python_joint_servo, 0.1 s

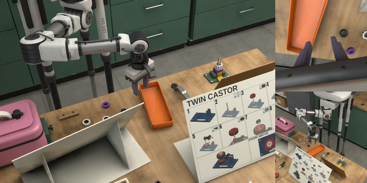R joints 52 102 -84 120 103 -89 54, 650 70 104, 0 1 -100, 26 -97 -1, 44. Torso joints 587. Base. Camera 1541 -425 1055, -64 34 -69, 50 86 -3
arm.servo_j([0.905, 1.776, -1.466, 2.090, 1.803, -1.545, 0.936])
arm.gripper.move(0.044)
torso.move(0.587)
base.move(0.000, 0.000, 0.000)

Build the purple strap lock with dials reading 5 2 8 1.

arm.servo_j([1.083, 1.748, -1.472, 2.127, 1.772, -1.554, 0.784])
